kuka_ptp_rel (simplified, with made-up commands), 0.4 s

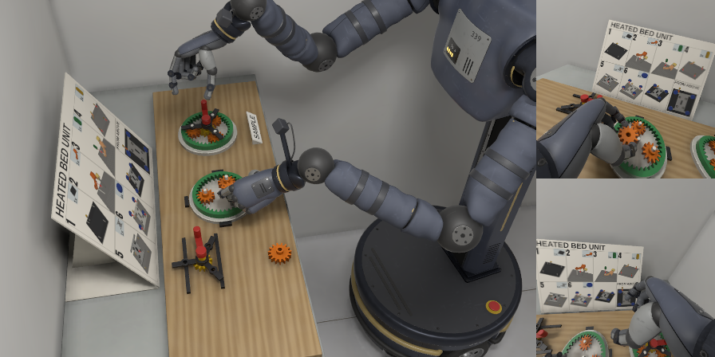R joints 58 3 -16 86 5 -98 58, 701 -125 261, 26 39 -89, 83 -55 0, 38, tips 15 10 124, 15 82 126, 6 44 74, -10 40 66, -21 39 59. L joints 38 17 -39 90 22 -55 78, 666 20 89, 24 -69 -68, -94 -33 0, 18, tips 15 -23 124, 15 -69 125, 7 -45 63, -10 -42 56, -22 -42 51. Torso joints 681. Camera 886 908 1096, -22 -64 -73, -94 34 -1

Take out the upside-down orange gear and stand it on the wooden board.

R: GRIP(37.4)
L: PTP_REL {A1 2.09, A2 -0.28, A3 -1.10, A4 -0.06, A5 -0.66, A6 -4.27, A7 -0.73}
L: GRIP(3.3)
